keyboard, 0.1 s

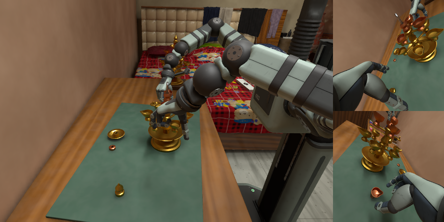R 14 451 865, 21 97 -16, -64 1 -77, 31, tips 13 10 105, 13 69 106, 6 37 62, -8 34 55. L 20 333 473, 0 100 0, 83 0 -55, 81, tips 12 10 103, 20 -89 104, 5 -90 105, -8 -34 55. Base. Camera 547, 1 50 87, 100 -2 0

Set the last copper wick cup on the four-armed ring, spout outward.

R> a1 f2 s2 x1
